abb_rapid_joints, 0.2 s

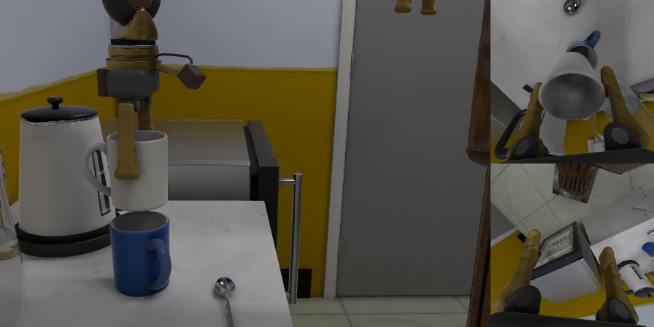R joints 135 9 82 106 133 80 -90, 297 38 398, 0 0 -100, 0 100 0, 100. L joints 119 20 -50 77 45 -55 -32, 411 609 177, 0 0 -100, -64 77 0, 91. Torso joints 471. Camera -128 981 343, 65 -71 -26, -73 -68 2
T_ROB_R: MoveAbsJ [135.3,8.6,82.2,106.0,132.7,79.6,-89.9], vmax, fine, tool0;
T_ROB_R: g_MoveTo 100.0;
T_ROB_L: MoveAbsJ [118.6,20.0,-50.2,76.8,44.9,-55.0,-32.3], vmax, fine, tool0;
T_ROB_L: g_MoveTo 90.7;
Set_torso [471.4];

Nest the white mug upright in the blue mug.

T_ROB_R: MoveAbsJ [135.3,8.7,82.2,106.1,132.7,79.6,-89.9], vmax, fine, tool0;
T_ROB_L: MoveAbsJ [118.8,21.8,-50.3,77.2,44.7,-54.1,-33.9], vmax, fine, tool0;
T_ROB_L: g_MoveTo 81.0;
